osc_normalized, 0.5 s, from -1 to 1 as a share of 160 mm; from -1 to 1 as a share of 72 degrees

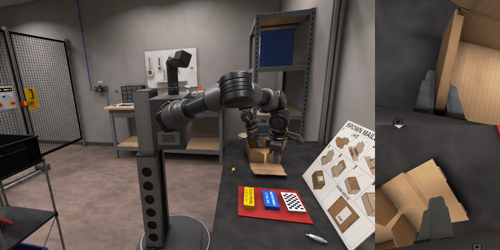R 548 -262 85, 4 24 -97, -37 -90 -24, 0. L 562 116 25, 42 -2 -91, -6 -100 0, 9. Base. Camera 281 -1149 476, -13 96 -24, 99 13 -5

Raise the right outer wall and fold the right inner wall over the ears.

[0.002, -0.132, -0.390, 0.042, -0.046, 0.229, 1.00, 0.000, 0.000, 0.000, 0.000, 0.000, 0.000, 0.99, 0.000, 0.000, 0.000]
